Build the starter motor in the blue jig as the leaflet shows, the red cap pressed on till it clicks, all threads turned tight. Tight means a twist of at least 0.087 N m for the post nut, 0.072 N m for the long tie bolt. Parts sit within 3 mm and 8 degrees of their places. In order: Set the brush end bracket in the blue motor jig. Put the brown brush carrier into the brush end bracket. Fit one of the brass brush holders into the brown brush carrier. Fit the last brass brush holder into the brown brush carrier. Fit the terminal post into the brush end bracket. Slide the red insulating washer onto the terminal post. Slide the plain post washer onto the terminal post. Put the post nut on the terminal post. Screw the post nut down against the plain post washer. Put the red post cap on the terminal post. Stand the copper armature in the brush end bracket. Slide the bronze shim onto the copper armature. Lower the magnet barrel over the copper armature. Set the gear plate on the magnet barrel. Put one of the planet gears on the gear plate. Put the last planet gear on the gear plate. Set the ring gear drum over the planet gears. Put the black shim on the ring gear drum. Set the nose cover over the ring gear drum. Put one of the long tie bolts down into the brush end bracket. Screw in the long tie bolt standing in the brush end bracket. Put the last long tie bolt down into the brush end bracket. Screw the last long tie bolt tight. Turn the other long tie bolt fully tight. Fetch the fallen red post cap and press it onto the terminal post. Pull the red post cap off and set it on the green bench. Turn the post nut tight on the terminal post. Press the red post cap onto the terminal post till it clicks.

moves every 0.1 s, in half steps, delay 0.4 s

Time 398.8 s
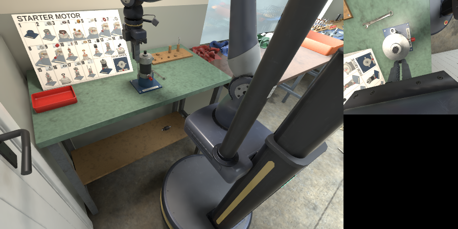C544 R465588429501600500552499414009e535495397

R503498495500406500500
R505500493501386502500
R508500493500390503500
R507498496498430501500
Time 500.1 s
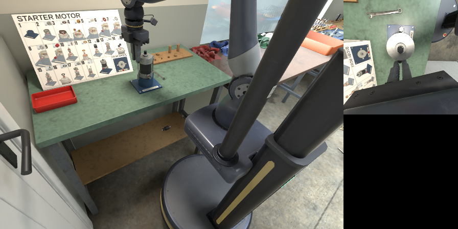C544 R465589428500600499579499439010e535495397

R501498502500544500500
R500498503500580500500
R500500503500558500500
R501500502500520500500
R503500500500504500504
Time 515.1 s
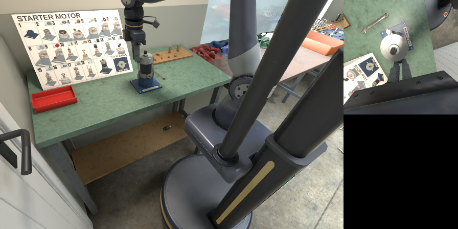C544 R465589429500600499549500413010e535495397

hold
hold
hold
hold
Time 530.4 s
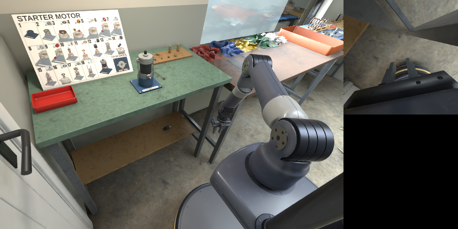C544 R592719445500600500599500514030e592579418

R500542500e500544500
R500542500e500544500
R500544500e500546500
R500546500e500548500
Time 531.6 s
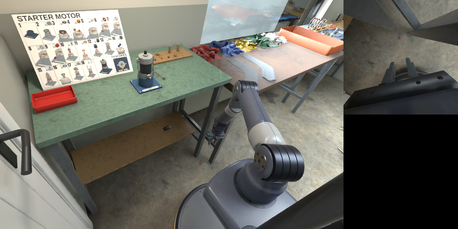C544 R592750445500600500599500514030e592610418

R499544498e500546500
R500546500e500548500
R502542499e500544500
R502540499e500542500
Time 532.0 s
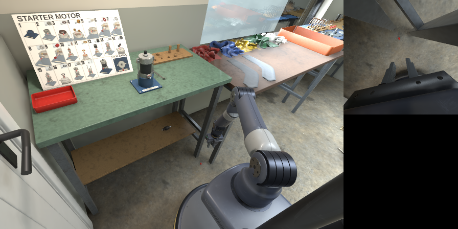C544 R592759445500600500599500514030e592619418

R500544500e500546500
R500546500e500548500
R500544500e500546500
R500546500e500548500
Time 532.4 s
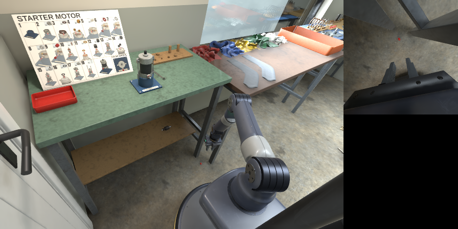C544 R592769445500600500599500514030e592629418

R500544500e500546500
R499546498e500546500
R500538500e500540500
R500540500e503542500
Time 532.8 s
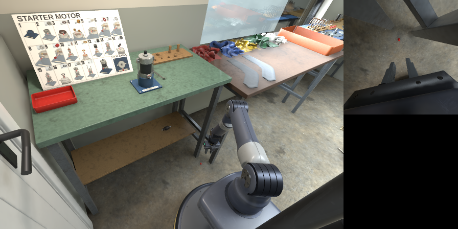C544 R592779445500600500599500514030e592639418

R502540499e503542500
R502540499e503542500
R500540500e500542500
R500540500e500542500
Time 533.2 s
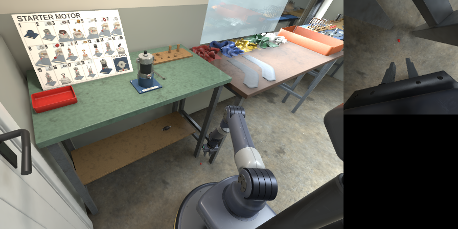C544 R592788445500600500599500514030e592648418

R500542500e500544500
R500542500e500544500
R500538500e500540500
R500532500e500534500
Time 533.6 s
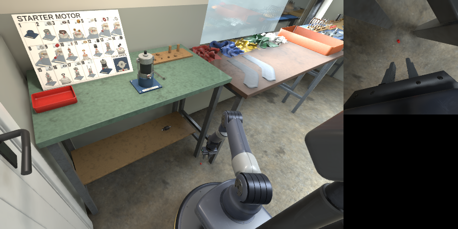C544 R592798445500600500599500514030e592658418

R500526500e500528500
R500518500e500520500
R499512498e500514500
R499506498
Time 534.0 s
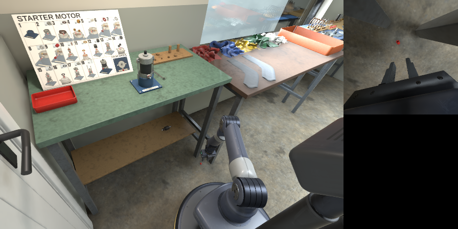C544 R592807445500600500599500514030e592667418

hold
hold
hold
R501510504
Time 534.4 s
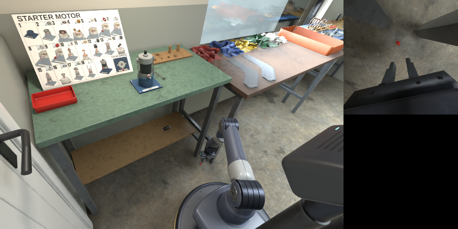C544 R592810445500600500599500514030e592671418

R499522511500498500500
R497536518
R497546524500496500500
R497550527500496500500
R498548525500496500500
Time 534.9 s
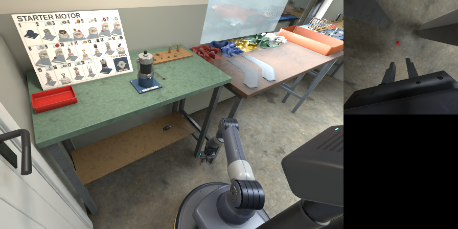C544 R592811445500600500599500514030e592672418

R498538520
R499526514
R499512508
R500504503
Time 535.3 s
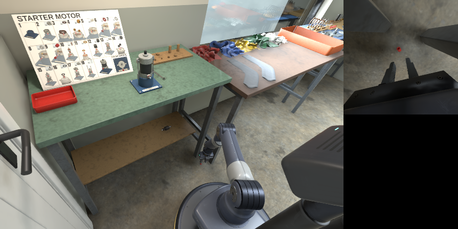C544 R591820450500600499599500517030e592684417

hold
hold
hold
R498506501500498500500
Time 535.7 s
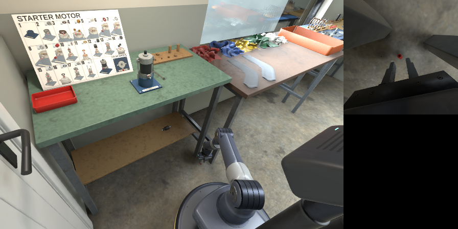C544 R591827453500600499598500518030e592692417

R500512503500496500500
R500520503500494500500
R500526500
R500528500501498502500
R500524500
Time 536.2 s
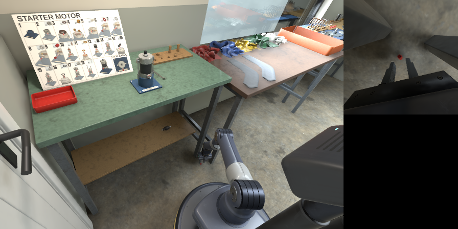C544 R591828453500600499598500518030e592693416

R500518500
R500514500
R500510503
R500510500
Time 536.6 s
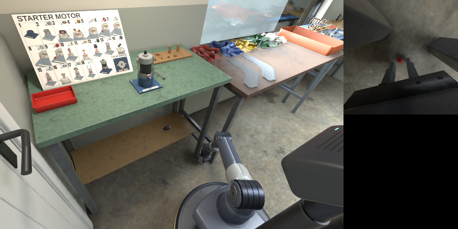C544 R591833453499600500598501521030e592699415

R500506500
R500506500
hold
hold
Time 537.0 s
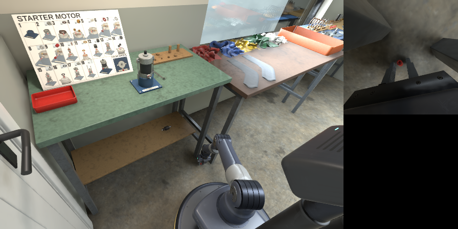C544 R591837454499600500598501521030e592703414

hold
hold
hold
hold
R500502500500498500500
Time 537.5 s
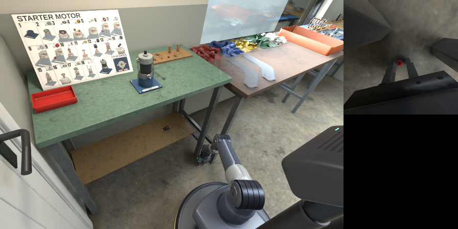C544 R591837454500600500598500521030e592703414

R500498500500496500500
R499496498
R499492498500496500500
R500492500
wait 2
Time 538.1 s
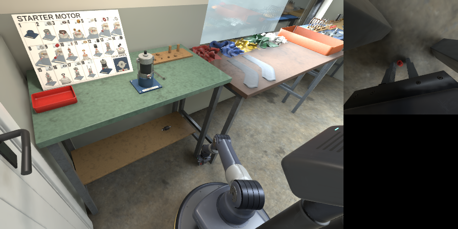C544 R591837453500600500597500523030e591703414

R500500500501500502478
hold
R500498500500500500500
R500498500
hold
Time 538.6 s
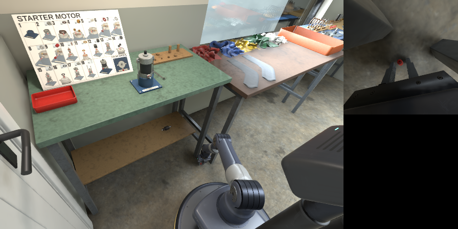C544 R591836453500600500597500524030e591702414

hold
hold
hold
hold
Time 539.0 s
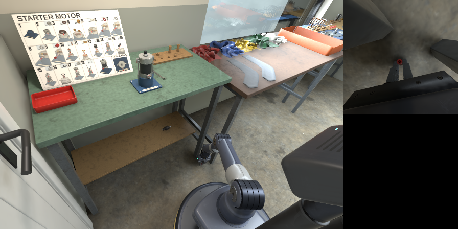C544 R591836453500600500597500524013e592702414

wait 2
R500494500
R499488498
R500474494
R501460489
R502448477
R501440470
R502438469
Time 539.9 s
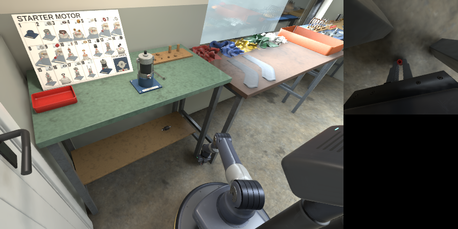C544 R591834453500600500597500524013e591701415

R502438469
R500450476
R500466484
R501484492
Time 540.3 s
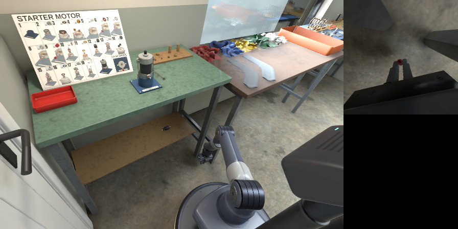C544 R591823448500600500597500524013e592687417

hold
hold
hold
hold
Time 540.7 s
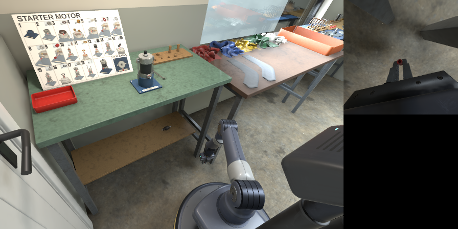C544 R591813444500600500597500524013e592675418

R500496500
R500490500e500492500
R500482500e500484500
R500474500e500474500
R500464500e503466500
R500458500e500460500
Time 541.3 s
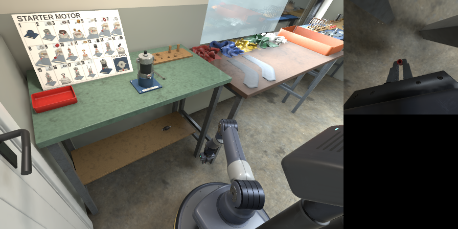C544 R591813443500600500597500524013e592674418

R502452499e500452500
R500448500e500450500
R500450500e500452500
R500454500e500454500
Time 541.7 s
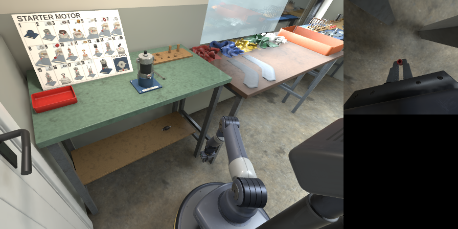C544 R591806443500600500597500524013e592668418

R500456500e500458500
R500460500e500462500
R499462498e500464500
R500466500e500466500
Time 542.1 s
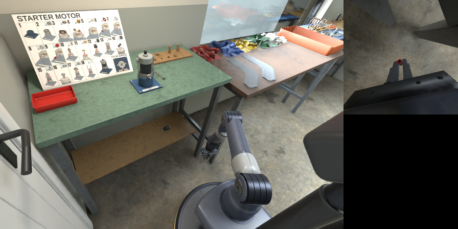C544 R591796443500600500597500524013e592657418

R500462500e503462500
R502456499e500458500
R502460499e500462500
R500464500e500466500
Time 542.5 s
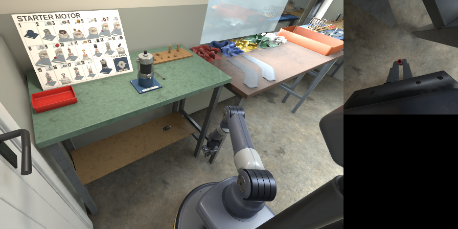C544 R591787443500600500597500524013e592649418

R500466500e497466500
R500466500e500466500
R499460498e500460500
R500456500e500458500
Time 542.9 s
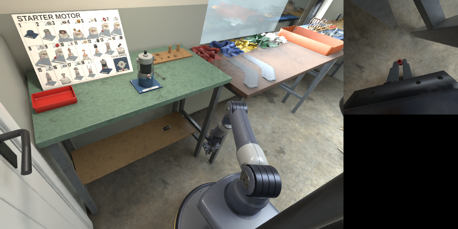C544 R591779443500600500597500524013e592640418

R500458500e500460500
R502460499e500462500
R500462500e500462500
R500458500e500460500
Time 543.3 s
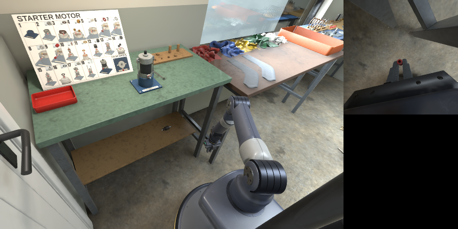C544 R591770443500600500597500524013e592632418

R499462498e500464500
R499466498e500468500
R502470499e500470500
R500464500e500464500
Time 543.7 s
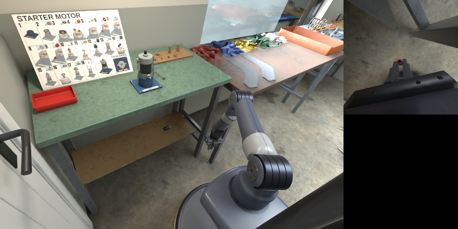C544 R591762444500600500597500524013e592624418

R500458500e500460500
R500462500e500464500
R502468499e500468500
R502476499e501476502
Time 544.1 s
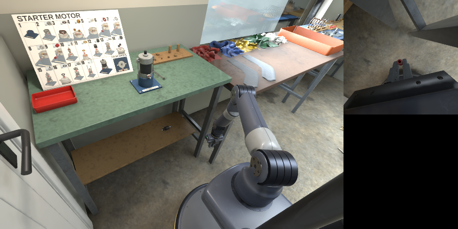C544 R591755443500600500597500524013e592616418

R500484500
hold
hold
hold
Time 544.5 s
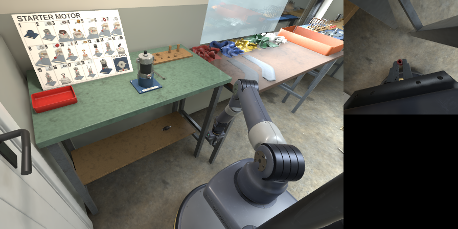C544 R591747443500600500597500524013e592608418

hold
R500496497500502500500
R496482495498508501500
R491460492498516504500
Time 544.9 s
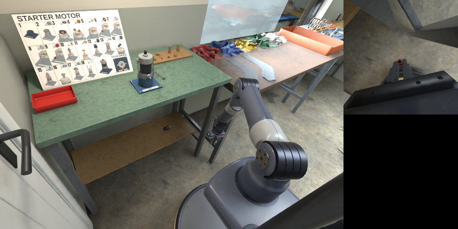C544 R591746444500600500597500524013e592607418

R483430486495530507500
R477406483494542508500
R472388479492548509500
R472382477491548511500
R470380478489546512500
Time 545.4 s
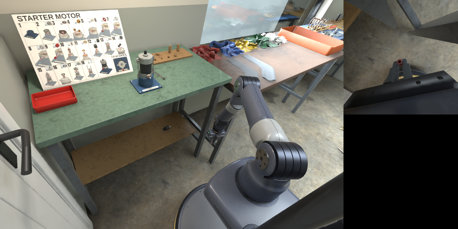C544 R590742443498600499598502518013e592603417

R470380478489542512500
R472382477488540510500
R472384477486536512500
R470380478486534512500
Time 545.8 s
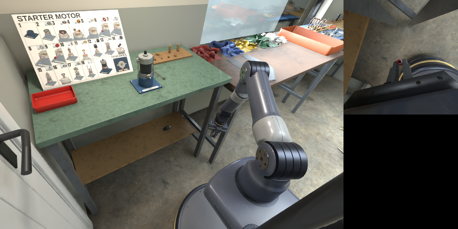C544 R585720439491600496598508484013e591581413

R470382478488530510500
R470382478488528510500
R472382477486526512500
R472380477485524510500
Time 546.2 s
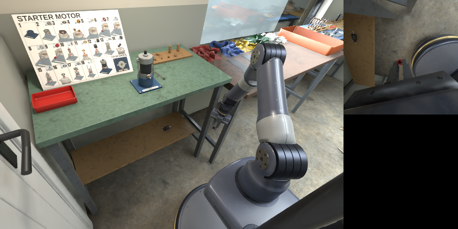C544 R578694434481598492588513454013e591560403

R473382478485522510500
R470380478486520512500
R470380478486518512500
R470382478485518510500
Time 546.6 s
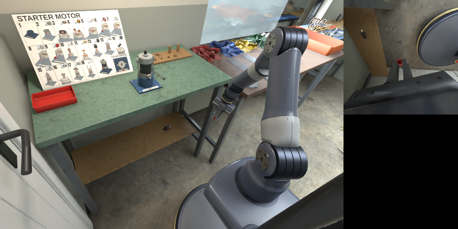C544 R572668429471595488574515435013e591543388

R470382481485516510500
R469396492486514512500
R465412512486514512500
R461442547485516510500
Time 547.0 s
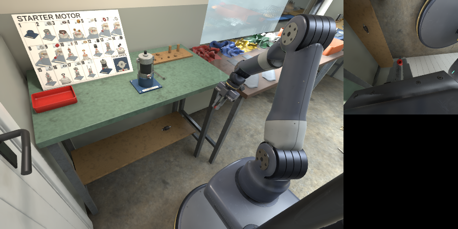C544 R566642424462591484562512423013e591531372

R454470579485516510500
R451488600485514510500
R449496607485512510500
R449500607488510510500
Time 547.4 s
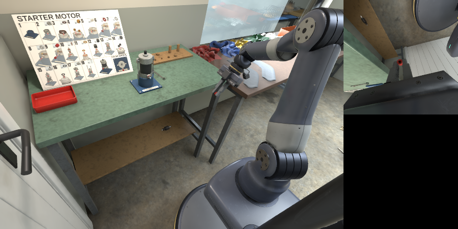C544 R559619423453586480552508415013e590526362

R452500604491510511500
R459500593494506511500
R463500582497502508500
R466500574499500508500
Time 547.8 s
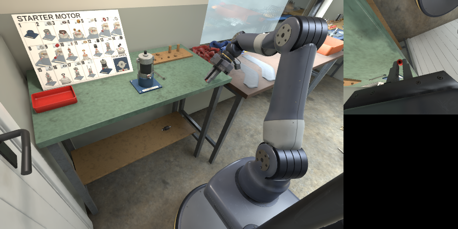C544 R548615442445580475542501409013e588536379

R471500564501500510500
R476506552501498507500
R481512540500498506500
R490514522
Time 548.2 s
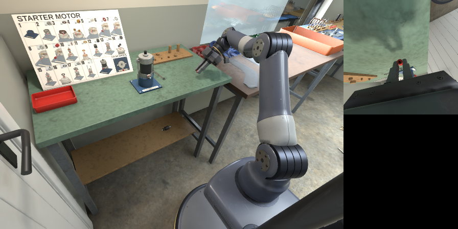C544 R539615463439574472539497408013e584553397

R497514508
R500506500
hold
hold
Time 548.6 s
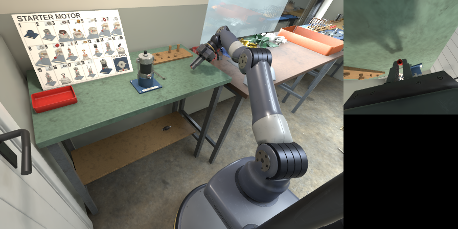C544 R533616475435571471540499408013e582570408

hold
hold
R502502499
R500508497
R500514497
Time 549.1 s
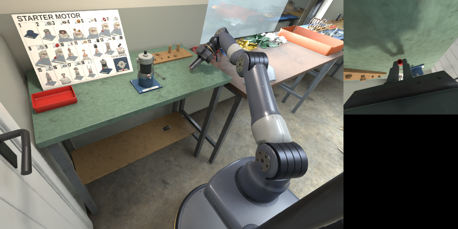C544 R532618476435570471540499408013e582573409

R500514500
R500512500
R500510497
R500506497
R502504499
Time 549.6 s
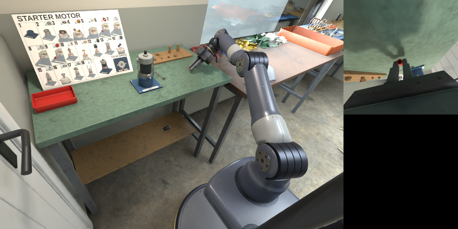C544 R532620476435570471540499408013e582573409

hold
hold
hold
R502500499
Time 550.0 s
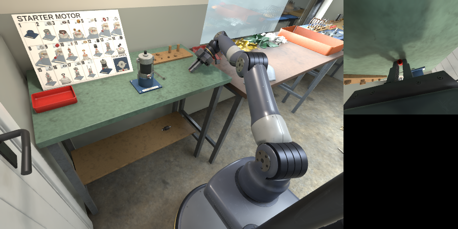C544 R532622476435570471540499408013e582573409

R502498499500500500512
hold
hold
hold
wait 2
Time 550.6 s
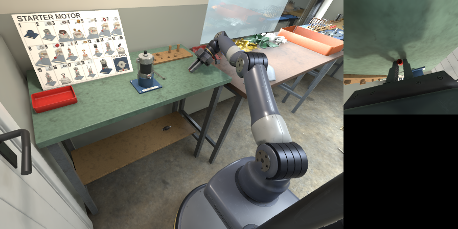C544 R532622476435570471540499408020e582574409

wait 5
R499496498502500499500
R499496498503500495500
R500496500507500486500
R500496500510500478500
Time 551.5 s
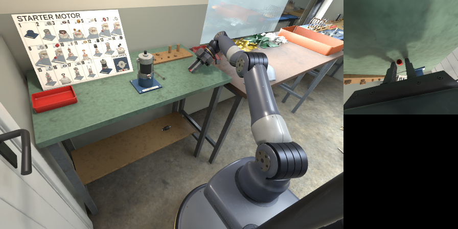C544 R533622476435570471540499408025e582574409

R500496500514500470500
R502500499514500467500
R502500499514500467500
R503500500515500466500
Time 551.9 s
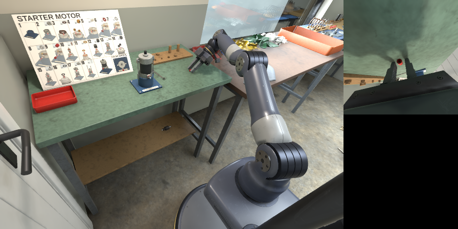C544 R532622476440576474540500408025e581572409

R503500500515500466500
R502502499515500466500
R503502497515500466500
R502500499515500466500
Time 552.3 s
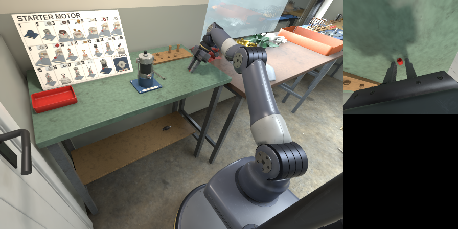C544 R533622476460590482540499408025e576567405

R503498500514500467500
R503498500514500467500
R503498500515500466500
R502498499514500467500
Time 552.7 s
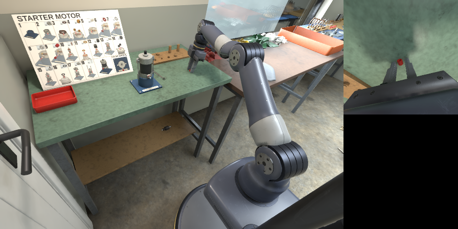C544 R533623476485599493540500408025e569562401

R502496499514500467500
R502496499514500467500
R503496497515500466500
R503496500517500467500
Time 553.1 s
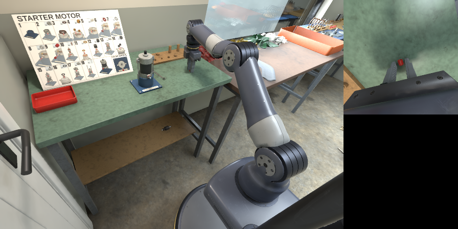C544 R533623477510599504540500408025e563561398

R502496499515500469500
R502496499514500467500
R502496499514500467500
R502496499514500467500
